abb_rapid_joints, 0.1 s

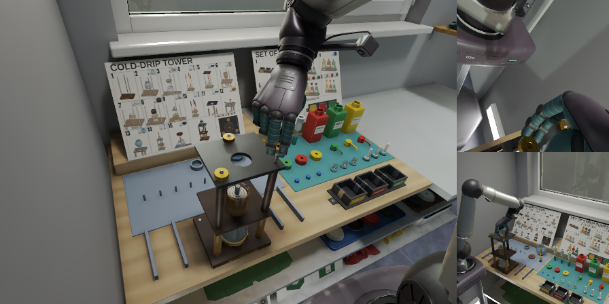R joints 34 19 25 102 15 90 -144, 374 -22 1115, 0 0 -100, -67 75 -1, 17, tips 15 29 124, 24 60 125, 6 62 125, -10 42 56, -22 42 51. Torso joints 749. Base. Camera 93 226 1383, 69 -36 -63, -41 -91 6
MoveAbsJ [34.0,19.1,24.8,102.1,14.6,89.6,-144.1], vmax, fine, tool0;
g_MoveTo 16.7;
Set_thumb [15.0,29.1,124.1];
Set_index [24.3,59.9,125.3];
Set_middle [6.3,61.7,125.2];
Set_ring [-9.9,42.4,55.9];
Set_little [-21.9,42.2,50.8];
Set_torso [748.7];
Set_base [0.0,0.0,0.0];

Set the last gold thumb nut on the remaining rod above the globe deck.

MoveAbsJ [34.0,19.1,24.7,102.1,14.7,89.6,-144.1], vmax, fine, tool0;
g_MoveTo 1.8;
Set_thumb [17.9,49.1,118.1];
Set_index [22.3,50.0,122.4];
Set_middle [5.8,51.8,121.2];
Set_ring [-10.0,43.2,56.0];
Set_little [-21.6,42.2,50.7];
Set_base [0.2,0.1,0.0];
